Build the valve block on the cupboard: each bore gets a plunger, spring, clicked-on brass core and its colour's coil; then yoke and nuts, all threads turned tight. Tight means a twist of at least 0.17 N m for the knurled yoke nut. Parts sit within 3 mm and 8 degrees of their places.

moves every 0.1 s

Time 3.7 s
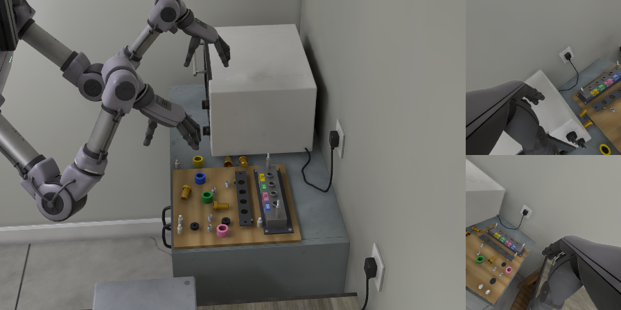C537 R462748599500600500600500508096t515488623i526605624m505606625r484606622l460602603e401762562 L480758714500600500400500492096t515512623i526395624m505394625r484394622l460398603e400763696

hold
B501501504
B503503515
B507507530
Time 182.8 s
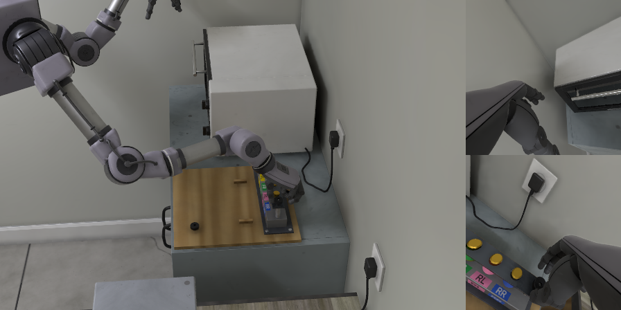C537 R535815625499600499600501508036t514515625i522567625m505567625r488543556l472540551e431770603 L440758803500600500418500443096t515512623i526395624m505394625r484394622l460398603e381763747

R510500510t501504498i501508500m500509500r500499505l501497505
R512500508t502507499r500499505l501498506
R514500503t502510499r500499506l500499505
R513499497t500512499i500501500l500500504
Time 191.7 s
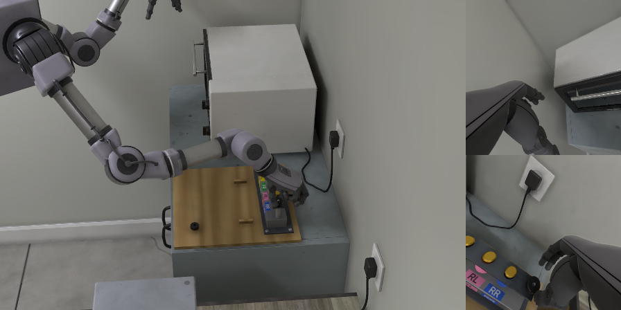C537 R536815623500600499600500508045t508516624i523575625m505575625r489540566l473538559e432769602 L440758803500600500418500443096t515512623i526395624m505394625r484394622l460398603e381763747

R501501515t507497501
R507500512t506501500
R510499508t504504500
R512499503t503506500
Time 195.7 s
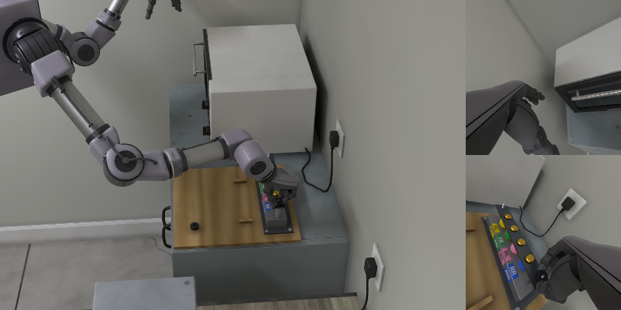C537 R531816624499600500584501554015t510532624i522561624m505563625r489540562l473538556e432763593 L440758803500600500418500443096t515512623i526395624m505394625r484394622l460398603e381763747

R501499500500537499500t513545473i498478490m500476487r500500497l500500498
R501499500500530500500t514546472i498477490l500501498
R501499501500520500500i498476489r500501497l500501498
R501499500500515500500l500501498
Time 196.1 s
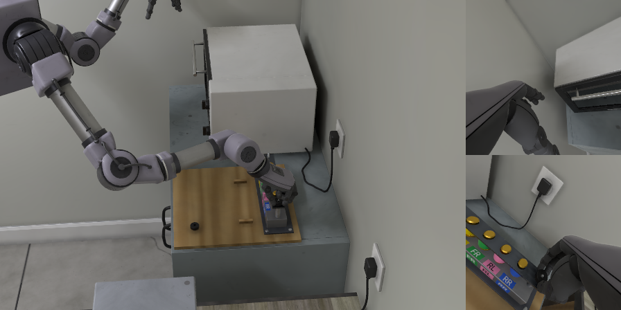C537 R531816624500600501599500516014t508533623i522562625m505562624r489540559l473538553e428769596 L440758803500600500418500443096t515512623i526395624m505394625r484394622l460398603e381763747

R500500500500500500500t517545472r500501498l500501498
hold
hold
Rt517545472r500501499l500501499
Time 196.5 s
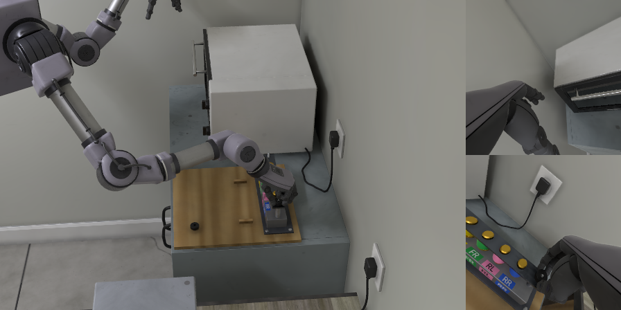C537 R531816624501600501599499517014t509532623i522562625m505562624r488541557l472539552e428768596 L440758803500600500418500443096t515512623i526395624m505394625r484394622l460398603e381763747

hold
hold
R500500501500505500500
R501500501500511500500
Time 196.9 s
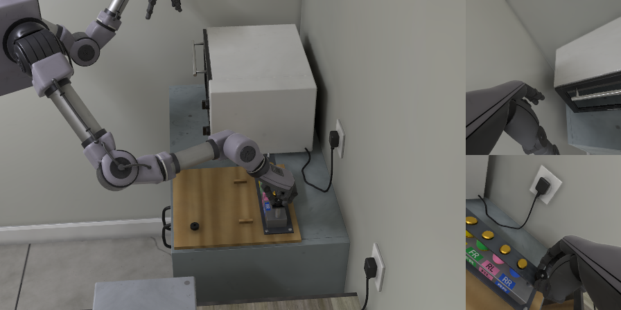C537 R531816624501600500599499515015t514532624i522562625m505562624r488542556l472540551e428769596 L440758803500600500418500443096t515512623i526395624m505394625r484394622l460398603e381763747

R501500501500511500500
hold
R500499500500503500500
hold
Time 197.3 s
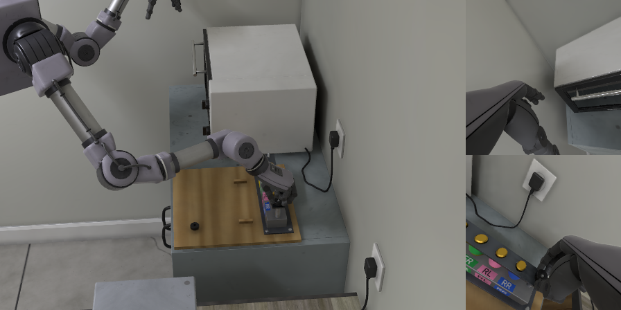C537 R531816624501600500600499506015t514532624i522562625m505562624r488542556l472540551e428770598 L440758803500600500418500443096t515512623i526395624m505394625r484394622l460398603e381763747

hold
Rt513545473m500478488r500501500
Rt507523491i499488496m500489495
R501498500t499500500i500499500m500499500r500499500
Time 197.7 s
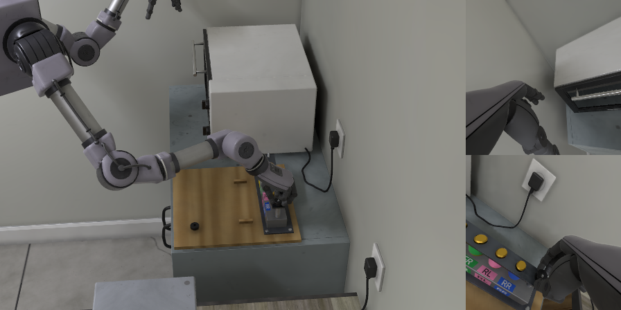C537 R531816624501600500600499505015t515532624i522562625m505562625r488543556l472540551e428770598 L440758803500600500418500443096t515512623i526395624m505394625r484394622l460398603e381763747

Rt499500500i500501500m500501500r500499500
Rt499500500
R500499500t500501499i500501499m500500499
Rt500500499i500501500m500501500
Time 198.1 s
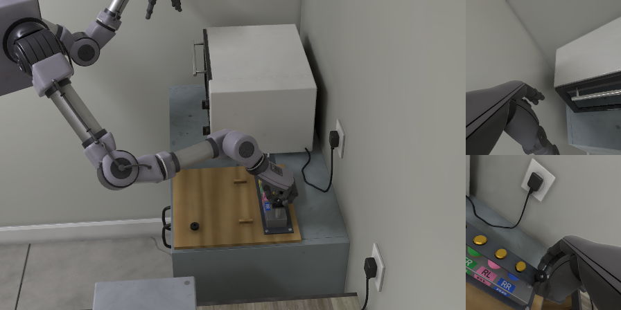C537 R531815624501600500600499504020t514529624i522564625m505564625r488542556l472540551e428770598 L440758803500600500418500443096t515512623i526395624m505394625r484394622l460398603e381763747

Rt501496499i501505500m500505500r500500501l500500501
Rt501491500i501510501m500510500r500499505l500499504
Rm500508500r500498506
Rt501496501i500504500m500504500r500498506l500499504
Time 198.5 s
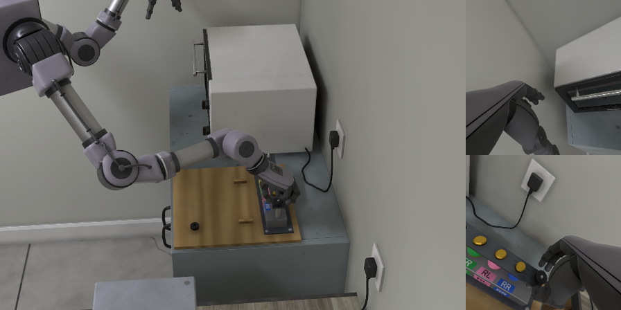C537 R531815624501600500600499504037t515521624i523573625m505573625r489540561l473539554e428770598 L440758803500600500418500443096t515512623i526395624m505394625r484394622l460398603e381763747

R499498500m500499500r500499505l500499504
R499490500i500499500m500499500r500500504l500499504
R495484499500501501500t500501500i500499500l500499503
R483482498500503501500l500499502
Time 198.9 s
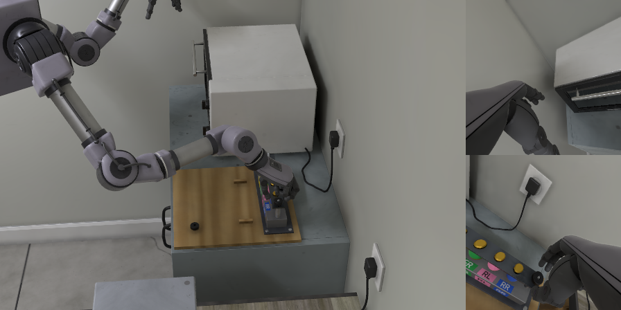C537 R530811624500600501600500503036t515521624i523572625m505572625r489540566l473538559e428769596 L440758803500600500418500443096t515512623i526395624m505394625r484394622l460398603e381763747

R469489498500505500500
R457500498500509500500
R451510498500512501500
R450516497500514501500
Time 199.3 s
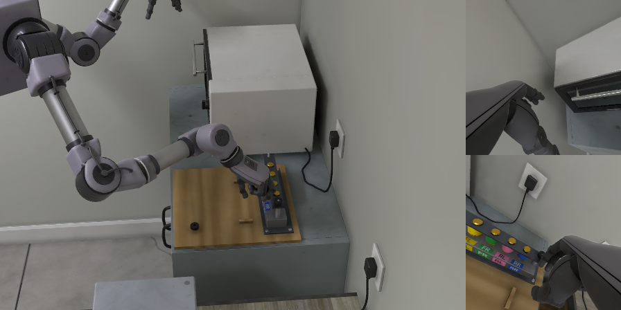C537 R512811623500600500599500490035t515521624i523572625m505572625r489540566l473537559e418765583 L440758803500600500418500443096t515512623i526395624m505394625r484394622l460398603e381763747

R451519497500513501500
R451520497500513501500
R450520498500514501500
R451520498500514500500
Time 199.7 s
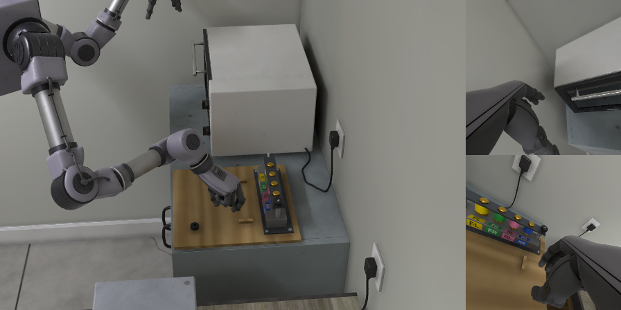C537 R492819622500600500596500471035t515521624i523572625m505572625r489540566l473537559e405767578 L440758803500600500418500443096t515512623i526395624m505394625r484394622l460398603e381763747

R453520498500513500500
R458519497500510501500
R465517497500508501500
R474515499
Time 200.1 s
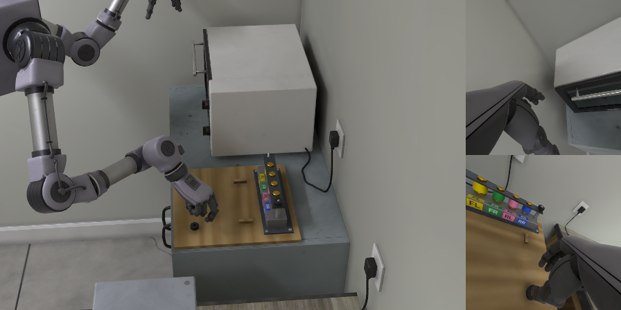C537 R476826621500600500591500458035t515521624i523572625m505572625r489540566l473537559e389773580 L440758803500600500418500443096t515512623i526395624m505394625r484394622l460398603e381763747

R482512499500502501500
R491507499
hold
R501500500
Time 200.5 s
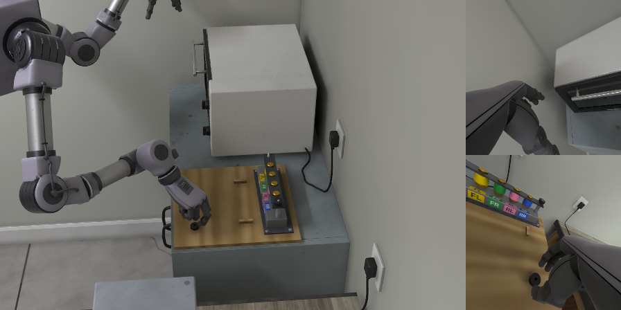C537 R472829621499600500590501457035t515521624i523572625m505572625r489540566l473537559e384775581 L440758803500600500418500443096t515512623i526395624m505394625r484394622l460398603e381763747

hold
hold
R500505500500500499500
R500509500
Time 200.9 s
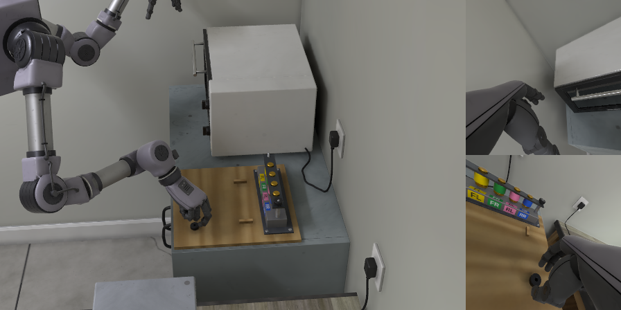C537 R472830621500600500590500457035t515521624i523572625m505572625r489540566l473537559e384775582 L440758803500600500418500443096t515512623i526395624m505394625r484394622l460398603e381763747

R500513500
R501513500t500501500i500499500m500499500
R500511499t500505500i500496500m500495500
R500507500t500508500i499492500m500492500
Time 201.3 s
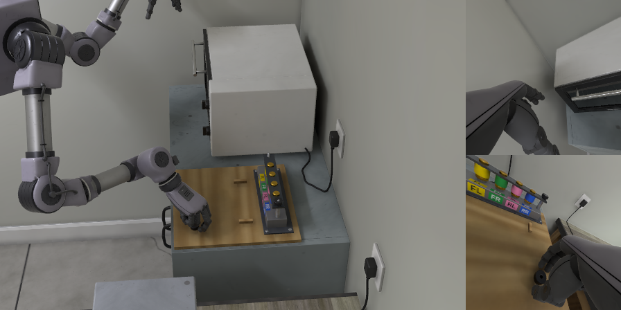C537 R472835621500600500590500457030t515524624i523570625m505569625r489540566l473537559e382778585 L440758803500600500418500443096t515512623i526395624m505394625r484394622l460398603e381763747

R500504500t500510500i499490500m500490500
Rt500503500i500499500m500499500
Rt500499500i500499500m500500501
Rt500502499i500498499m500499499
Rt500507498i500495499m500495499r500500498l500500498
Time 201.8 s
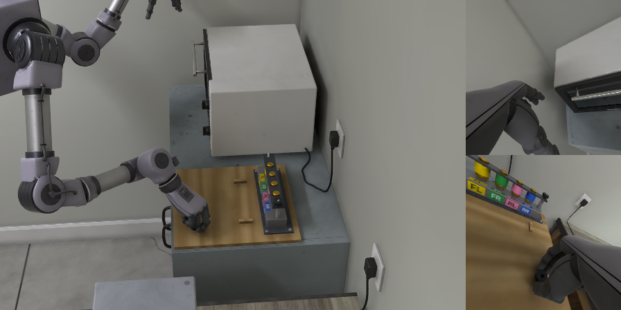C537 R472836621500600500590500457022t515528624i522565625m505565626r489540566l473537559e382778585 L440758803500600500418500443096t515512623i526395624m505394625r484394622l460398603e381763747

Rt501512497i499494499m500494498r500500497
R501498500t501511497l500500497
R503492502m500495498r500500497
R507485507500499500500i500494498r500500497l500500498
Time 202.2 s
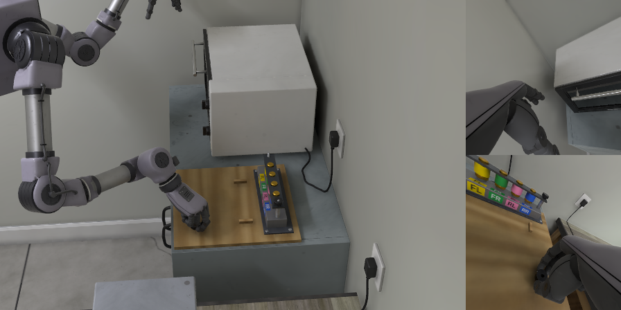C537 R473834621500600500590500457017t515531624i522563625m505563625r489540563l473538556e382778585 L440758803500600500418500443096t515512623i526395624m505394625r484394622l460398603e381763747

R516481517500496500500l500500498
R525481527500493500500r500500497l500500498
R531483535500489500500
R535483540500486500500r500501497l500501498
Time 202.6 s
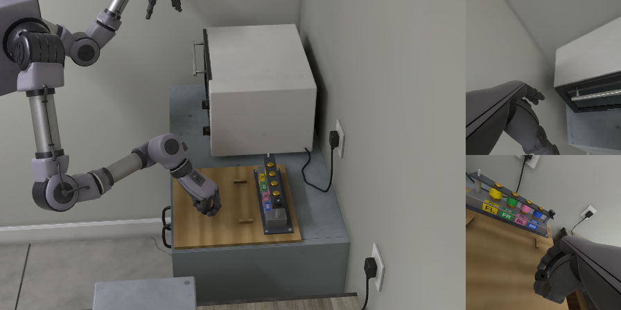C537 R482827631500600500594500466017t515530624i522563625m505563625r489540559l473537554e390783593 L440758803500600500418500443096t515512623i526395624m505394625r484394622l460398603e381763747

R536484540500485500500
R536484540500484500500
R536485540500484500500r500501499l500501498
R536485540500484500500
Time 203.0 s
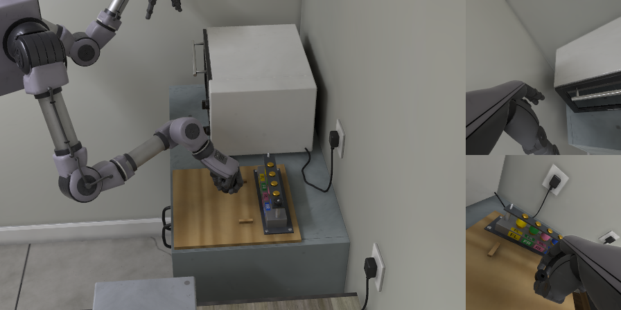C537 R496821647500600500599500487017t515530624i522563625m505563625r488541557l473539552e402788610 L440758803500600500418500443096t515512623i526395624m505394625r484394622l460398603e381763747

R537485541500484500500
R536485540500484499500r500501499l500501499
R535485539500484499500
R536485539501484500500
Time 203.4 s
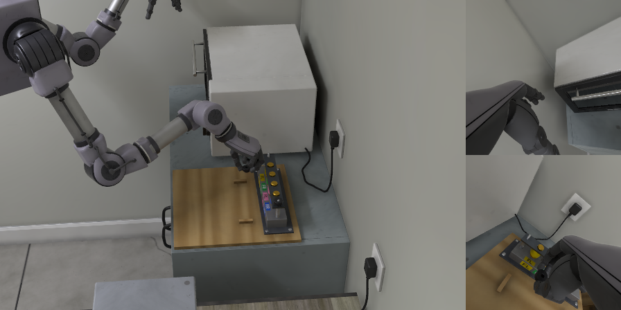C537 R511815663500600500600500510017t515530624i522563625m505563625r488542556l472540551e415787627 L440758803500600500418500443096t515512623i526395624m505394625r484394622l460398603e381763747

R535486538501487500500
R532488535500490500500
R524494528500494499500
R517498519500497499500
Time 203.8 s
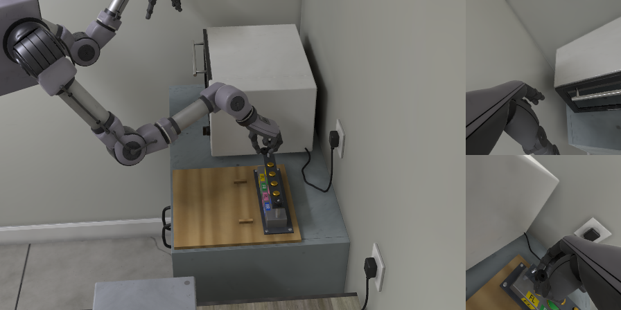C537 R524810678499600500597501525017t515530624i522563625m505563625r488543556l472540551e427781641 L440758803500600500418500443096t515512623i526395624m505394625r484394622l460398603e381763747

R509501510
hold
hold
hold
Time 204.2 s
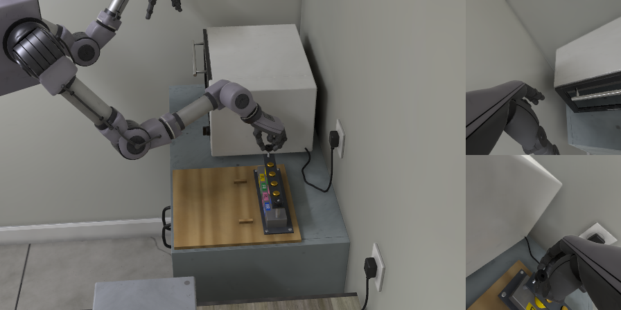C537 R526810680500600500597500525017t515530624i522563625m505563625r488543556l472540551e429779645 L440758803500600500418500443096t515512623i526395624m505394625r484394622l460398603e381763747

hold
hold
R500501499501500500500
R500502499502500499500
R500503499
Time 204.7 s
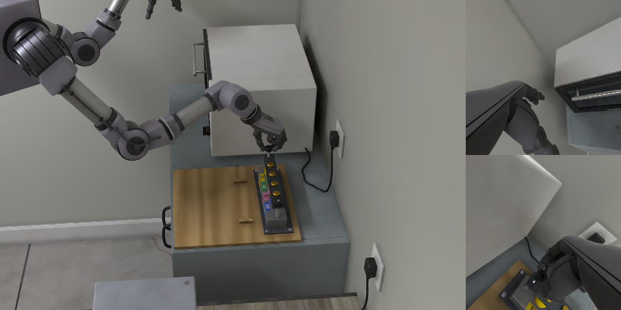C537 R526811680500600501597499525017t515530624i522563625m505563625r488543556l472540551e429780644 L440758803500600500418500443096t515512623i526395624m505394625r484394622l460398603e381763747

R500504500
R500505500
R499506500
R499506500
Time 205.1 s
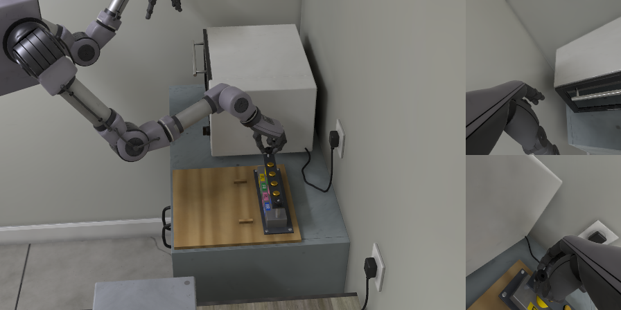C537 R526812680501600502597499525017t515530624i522563625m505563625r488543556l472540551e428780643 L440758803500600500418500443096t515512623i526395624m505394625r484394622l460398603e381763747

R500505500
R500505500
R500505500
hold
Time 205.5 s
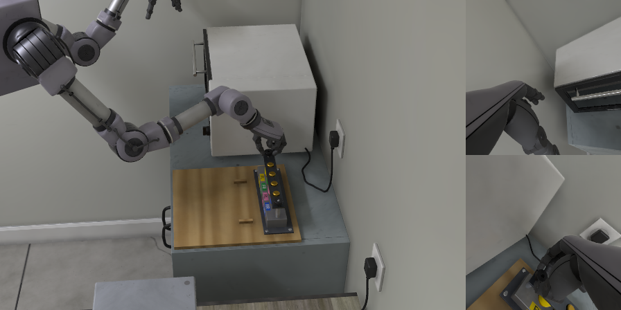C537 R526814680501600502597499525017t515530624i522563625m505563625r488543556l472540551e428780643 L440758803500600500418500443096t515512623i526395624m505394625r484394622l460398603e381763747

hold
hold
R503500501499500501500t501505499i500497499m500497499
R506500501t500499500i500499500m500499500
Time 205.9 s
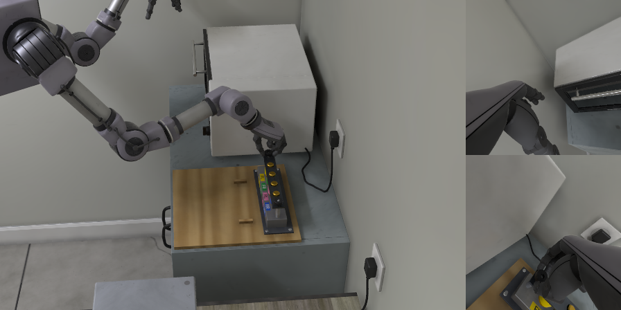C537 R526815680500600501597499525018t515530624i522563625m505563625r488543556l472540551e428780644 L440758803500600500418500443096t515512623i526395624m505394625r484394622l460398603e381763747

R506500501499500501500i500501500m500501500
R505500501i500503500m500503500
R507500502t500503499
R510500503t500503499i500503500m500503500
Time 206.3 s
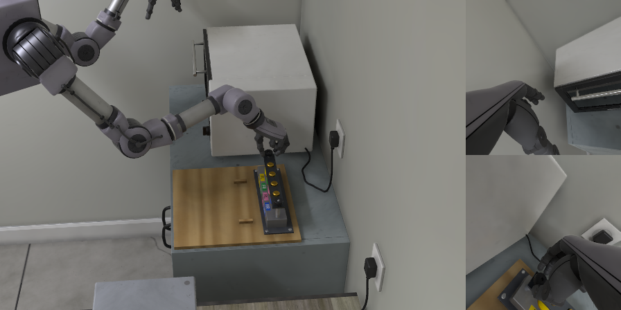C537 R528815680499600500597501525028t515521625i522564625m505564625r488543556l472540551e430778645 L440758803500600500418500443096t515512623i526395624m505394625r484394622l460398603e381763747

R510500507500500499500t500502499i500505500m500505500r500500501
R508500510t501501499i501509501m500509501r500498505l500499504
R508500511t501503499i501509501m500509501r500499505l501497505
R510500509t502506499r500499505l501498506
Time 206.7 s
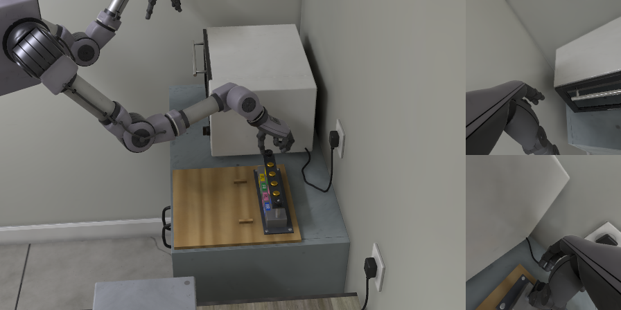C537 R531815684499600500597501525047t515511624i523574626m505574625r488541560l473538555e432776649 L440758803500600500418500443096t515512623i526395624m505394625r484394622l460398603e381763747

R513500505t501509499m500503500r500499505l500499505
R514499500t500510500r500499505
R513499494t499511500l500500502
R511498489t497509499l500500501
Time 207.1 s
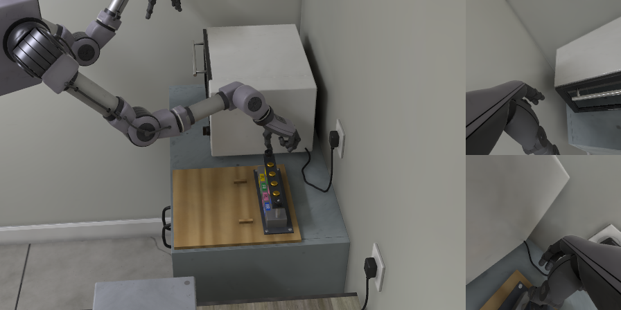C537 R536815685499600501597500525039t520521624i523575626m505575625r489540565l473538559e436773651 L440758804500600500418500443096t515512623i526395624m505394625r484394622l460398603e381763747

R506499486t494506499r500500501
R500500486t493500500
R494502488t495497500
R491502491t497493501
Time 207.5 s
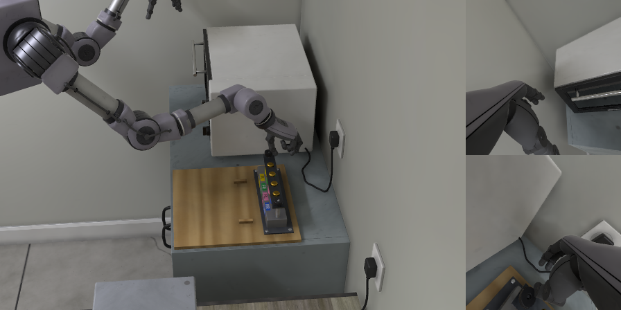C537 R536815680500600500597500525032t514528623i523575626m505575625r489540566l473538559e436774648 L440758803500600500418500443096t515512623i526395624m505394625r484394622l460398603e381763747

R488502496t498491501
R487502500t500488502
R487502505t501486502
R489502510t504487502
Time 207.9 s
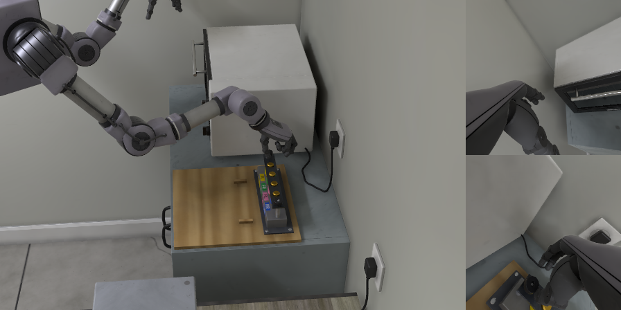C537 R532815679500600500597500525043t509517624i523575626m505575625r489540566l473538559e433777645 L440758803500600500418500443096t515512623i526395624m505394625r484394622l460398603e381763747

R494501514t506491501
R499500515t507496500
R505499512t505501500
R509499509t503503500
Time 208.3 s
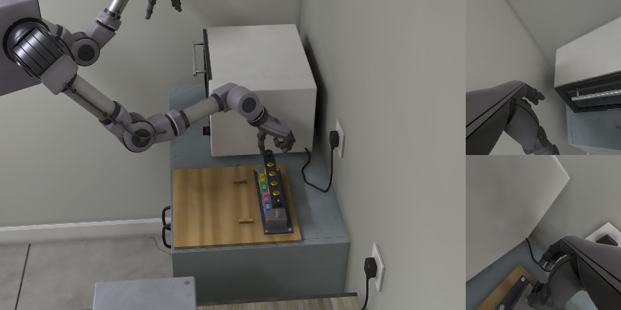C537 R532815684500600500597500525050t517510625i523575626m505575625r489540566l473538559e432776649 L440758803500600500418500443096t515512623i526395624m505394625r484394622l460398603e381763747

R511500504t502506500
R512500500t500507500
R512500495t499509499
R510499490t497510499
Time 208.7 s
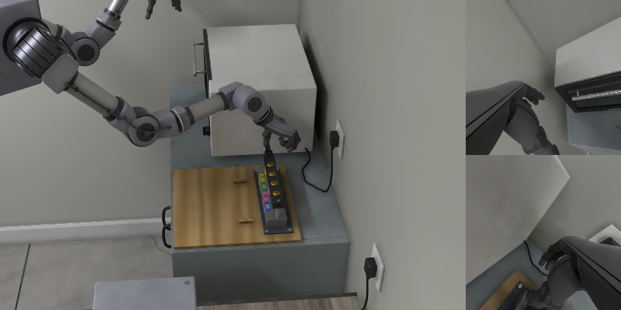C537 R536815685499600501597500525047t522513625i523575626m505575625r489540566l473538559e436773651 L440758804500600500418500443096t515512623i526395624m505394625r484394622l460398603e381763747

R506499486t495509499
R502499484t493509499
R497500484t491503500
R491502487t490497500
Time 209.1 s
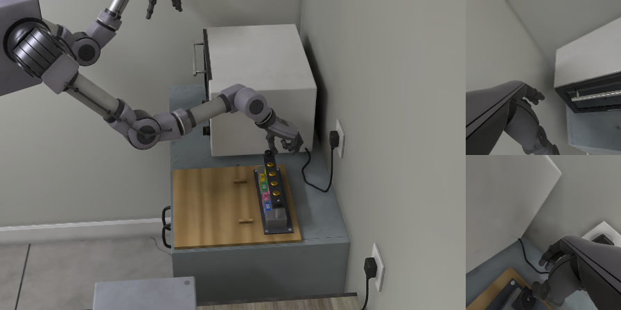C537 R537814680500600500597500525033t518527623i523575626m505575625r489540566l473538559e436773648 L441758803500600500418500443096t515512623i526395624m505394625r484394622l460398603e381763747

R487503494t493493501
R486503498t494489502
R486503504t498486502
R488503509t501486502
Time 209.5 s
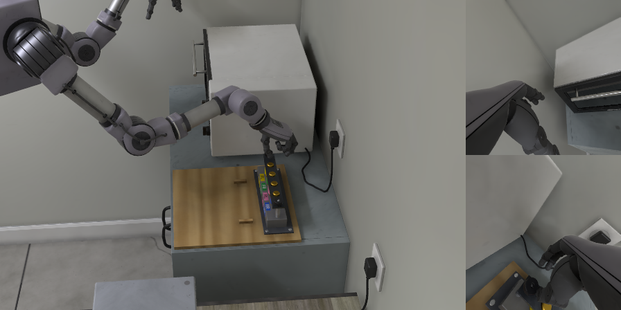C537 R532815679500600500597500525039t507521624i523575626m505575625r489540566l473538559e433776645 L440758803500600500418500443096t515512623i526395624m505394625r484394622l460398603e381763747

R493503513t505488501
R498501515t508493501
R504500513t508499501
R508499510t507504500
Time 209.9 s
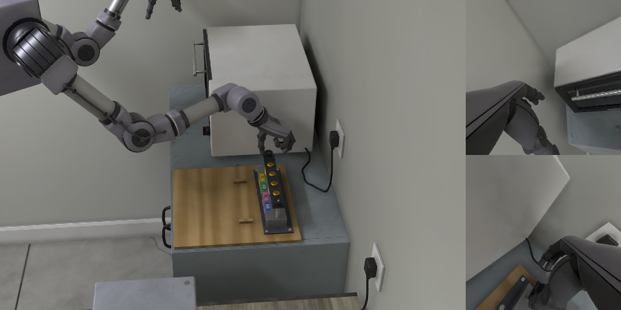C537 R532815684500600500597500525052t514508625i523575626m505575625r489540566l473538559e432776649 L440758803500600500418500443096t515512623i526395624m505394625r484394622l460398603e381763747

R511500504t505507500
R512500499t503509500
R512499494t500511500
R510499491t497512499
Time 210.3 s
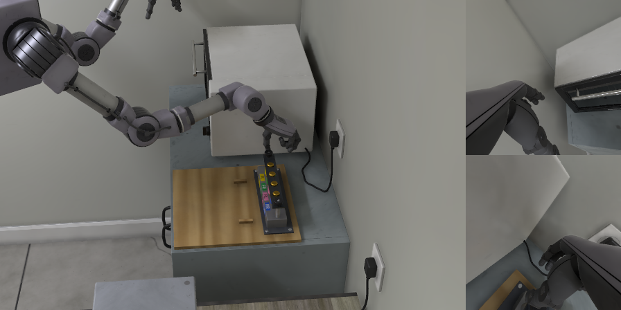C537 R536815685499600501597500525047t522513625i523575626m505575625r489540566l473538559e436773651 L440758804500600500418500443096t515512623i526395624m505394625r484394622l460398603e381763747

R505500487t495510499
R501500484t494508499
R496500484t492502499
R491502488t491496500
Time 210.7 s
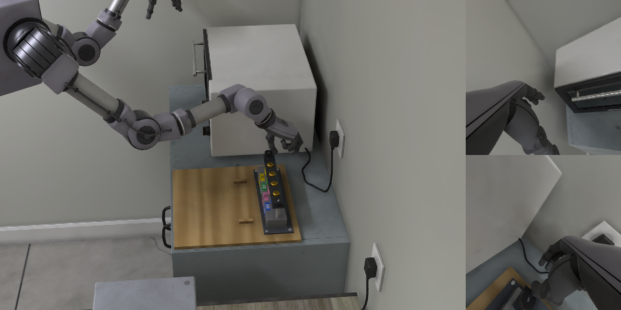C537 R536815680500600500597500525031t518529622i523575626m505575625r489540566l473538559e436773648 L441758803500600500418500443096t515512623i526395624m505394625r484394622l460398603e381763747

R487503494t492492501
R486503498t494488502
R486503503t498485502
R486504507t501484502
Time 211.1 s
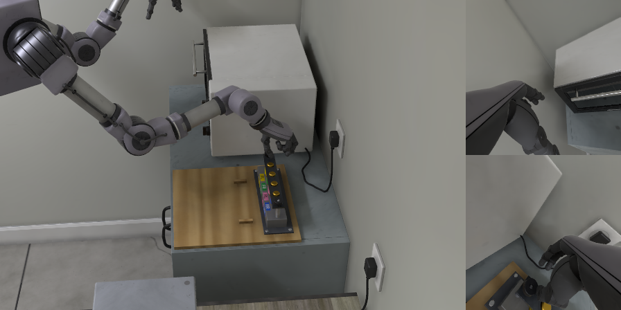C537 R532815679500600500597500525037t507523623i523575626m505575625r489540566l473538559e433776646 L441758803500600500418500443096t515512623i526395624m505394625r484394622l460398603e381763747

R483503506t504485502
R481502502t507491501
R487501498t506499501
R495500498t503505500
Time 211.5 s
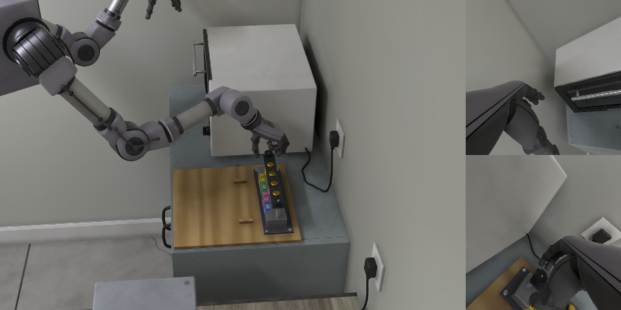C537 R526815680500600500597500525048t514512625i523575626m505575625r489540566l473538559e428780644 L440758803500600500418500443096t515512623i526395624m505394625r484394622l460398603e381763747

Rt501507500
hold
R501501500t500503500
R508500502
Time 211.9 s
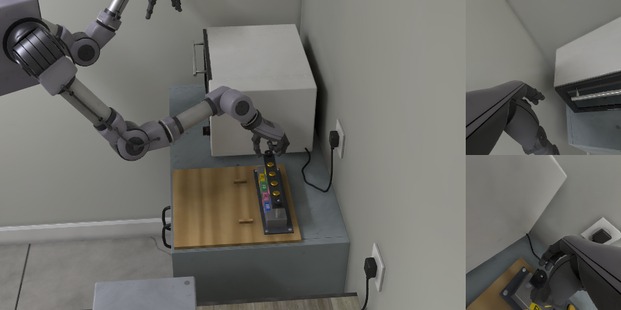C537 R527815680500600500597500525042t515518625i523575626m505575625r489540566l473538559e428780644 L440758803500600500418500443096t515512623i526395624m505394625r484394622l460398603e381763747

R514500505
R512499508
R506500511
R506500512
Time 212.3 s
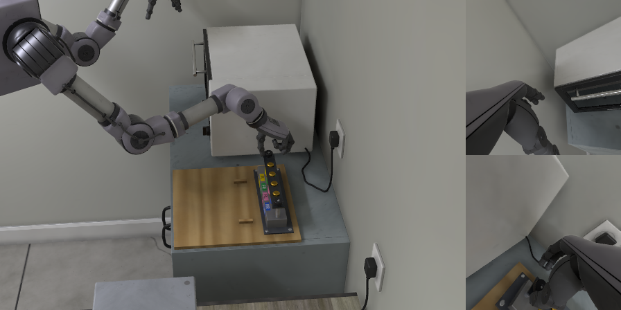C537 R530816683499600500597501525048t513512625i523575626m505575625r489540566l473538559e432777648 L440758803500600500418500443096t515512623i526395624m505394625r484394622l460398603e381763747

R510499511t502507499
R513499506t502509499
R514499499t501511499
R513499493t499510499
